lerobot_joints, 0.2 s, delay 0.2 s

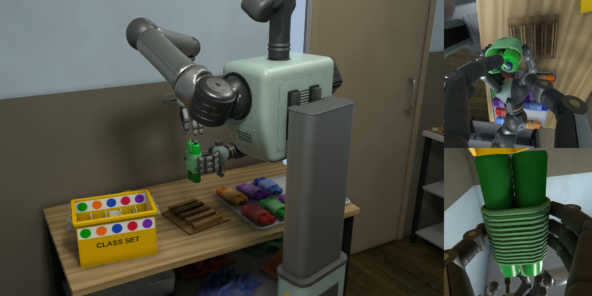R joints 56 49 -106 96 18 38 -34, 471 -9 289, 8 100 -1, -100 8 1, 68, tips 0 -44 145, 23 42 147, 0 42 147, -23 42 146. L joints 117 6 -113 90 -71 31 -21, 508 -8 416, -7 1 -100, 97 -25 -7, 65, tips 0 18 145, 23 -26 147, 0 -65 147, -23 -64 146. Torso joints 929. Base. Camera -862 1020 963, 71 -62 -35, -66 -75 -1
{"right_j1.pos": 56.5, "right_j2.pos": 48.6, "right_j3.pos": -106.1, "right_j4.pos": 96.2, "right_j5.pos": 17.7, "right_j6.pos": 38.4, "right_j7.pos": -33.6, "right_grip.pos": 54, "right_thumb_x.pos": 0.0, "right_thumb_y.pos": -44.0, "right_thumb_z.pos": 144.8, "right_index_x.pos": 23.0, "right_index_y.pos": 41.8, "right_index_z.pos": 146.7, "right_middle_x.pos": 0.0, "right_middle_y.pos": 41.7, "right_middle_z.pos": 146.6, "right_ring_x.pos": -23.0, "right_ring_y.pos": 41.6, "right_ring_z.pos": 146.5, "left_j1.pos": 117.3, "left_j2.pos": 5.6, "left_j3.pos": -113.0, "left_j4.pos": 90.4, "left_j5.pos": -70.6, "left_j6.pos": 30.8, "left_j7.pos": -20.7, "left_grip.pos": 52, "left_thumb_x.pos": 0.0, "left_thumb_y.pos": 17.6, "left_thumb_z.pos": 144.7, "left_index_x.pos": 23.0, "left_index_y.pos": -25.8, "left_index_z.pos": 146.8, "left_middle_x.pos": 0.0, "left_middle_y.pos": -65.4, "left_middle_z.pos": 146.5, "left_ring_x.pos": -23.0, "left_ring_y.pos": -64.1, "left_ring_z.pos": 146.4, "t1.pos": 929.1, "forward.pos": 0.0, "left.pos": 0.0, "turn_left.pos": 0.0}

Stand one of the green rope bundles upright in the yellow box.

{"right_j1.pos": 56.5, "right_j2.pos": 48.7, "right_j3.pos": -106.1, "right_j4.pos": 96.3, "right_j5.pos": 17.6, "right_j6.pos": 38.4, "right_j7.pos": -33.6, "right_grip.pos": 42, "right_thumb_x.pos": 0.0, "right_thumb_y.pos": -12.9, "right_thumb_z.pos": 138.1, "right_index_x.pos": 23.0, "right_index_y.pos": 23.2, "right_index_z.pos": 144.6, "right_middle_x.pos": 0.0, "right_middle_y.pos": 23.2, "right_middle_z.pos": 144.6, "right_ring_x.pos": -23.0, "right_ring_y.pos": 23.0, "right_ring_z.pos": 143.6, "left_j1.pos": 113.5, "left_j2.pos": 5.1, "left_j3.pos": -115.4, "left_j4.pos": 92.1, "left_j5.pos": -67.1, "left_j6.pos": 26.2, "left_j7.pos": -18.4, "left_grip.pos": 52, "left_thumb_x.pos": 0.0, "left_thumb_y.pos": 17.4, "left_thumb_z.pos": 144.7, "left_index_x.pos": 23.0, "left_index_y.pos": -25.5, "left_index_z.pos": 146.7, "left_middle_x.pos": 0.0, "left_middle_y.pos": -65.3, "left_middle_z.pos": 147.0, "left_ring_x.pos": -23.0, "left_ring_y.pos": -64.3, "left_ring_z.pos": 147.1, "t1.pos": 929.0, "forward.pos": 0.0, "left.pos": -0.1, "turn_left.pos": 0.0}
